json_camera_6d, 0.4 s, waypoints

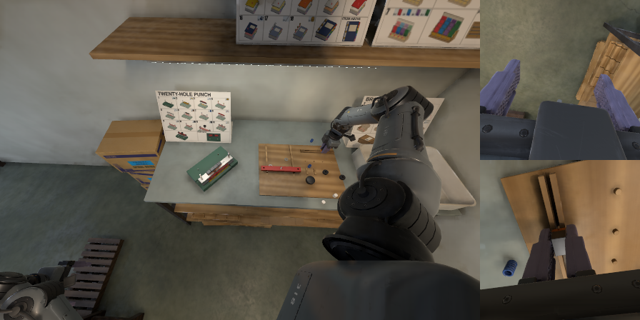R 503 -62 957, 0 53 85, -5 85 -53, 18. L -537 406 526, 0 53 85, 0 -85 53, 94. Base. Camera 812, 0 -53 -85
{"right": {"position": [0.503, -0.062, 0.957], "rotation": [0.999, 0.039, -0.026, -0.047, 0.846, -0.530], "gripper": 0.018}, "left": {"position": [-0.537, 0.406, 0.526], "rotation": [-1.000, 0.002, -0.003, -0.003, -0.846, 0.534], "gripper": 0.094}, "base": [0.000, 0.000, 0.000]}

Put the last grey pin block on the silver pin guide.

{"right": {"position": [0.503, -0.068, 0.947], "rotation": [0.999, 0.039, -0.026, -0.046, 0.847, -0.530], "gripper": 0.000}, "left": {"position": [-0.537, 0.406, 0.526], "rotation": [-1.000, 0.002, -0.003, -0.003, -0.846, 0.534], "gripper": 0.094}, "base": [0.000, 0.000, 0.000]}
